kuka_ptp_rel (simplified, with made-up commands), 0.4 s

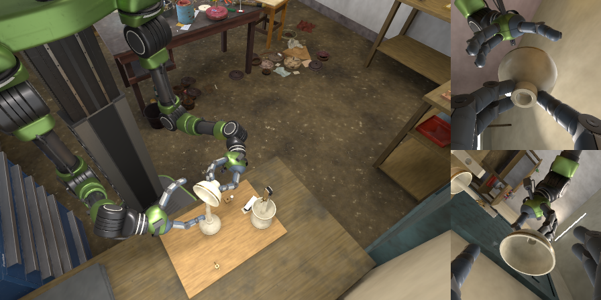R joints 4 -4 126 44 -73 -99, 507 -40 1154, 23 97 -2, -75 19 64, 116, tips 0 -67 145, 12 66 147, -12 65 147. L joints 6 -1 115 66 -58 -119, 538 48 1181, 16 -96 22, 91 5 -42, 24, tips 0 20 144, 12 -21 146, -12 -21 146. Torso joints 690. Base. Camera 826 -237 1890, -40 45 -80, 76 65 -1

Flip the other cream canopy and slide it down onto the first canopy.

R: PTP_REL {A1 -0.02, A2 0.06, A3 -0.10, A4 -0.01, A5 0.02, A6 -0.01}
L: PTP_REL {A1 -2.49, A2 -4.82, A3 -12.10, A4 28.56, A5 6.33, A6 -20.39}
L: GRIP(9.6)
